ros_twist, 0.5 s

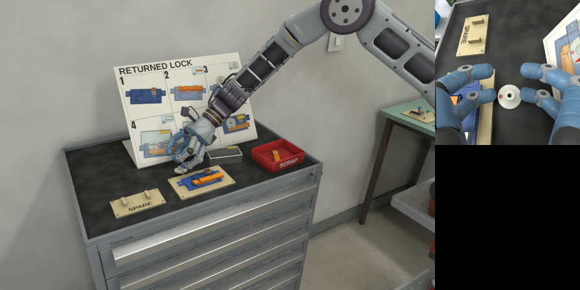R 784 -501 38, 79 10 -61, 1 -99 -15, 31, tips 18 -24 131, 18 23 131, -18 24 131, -18 -23 130. Base. Camera 1059 246 525, -42 -77 -48, -88 48 1

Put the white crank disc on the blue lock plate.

twist: {linear: {x: -0.006, y: -0.001, z: -0.013}, angular: {x: 0.01, y: -0.08, z: 0.02}}
gripper: {position: 0.020}
thumb: {thumb_x: 0.000, thumb_y: 0.014, thumb_z: 0.000}
index: {index_x: 0.000, index_y: -0.011, index_z: 0.000}
middle: {middle_x: 0.000, middle_y: -0.009, middle_z: 0.000}
ring: {ring_x: 0.000, ring_y: 0.011, ring_z: 0.000}
cmd_vel: {linear: {x: 0.000, y: 0.000}, angular: {z: 0.000}}
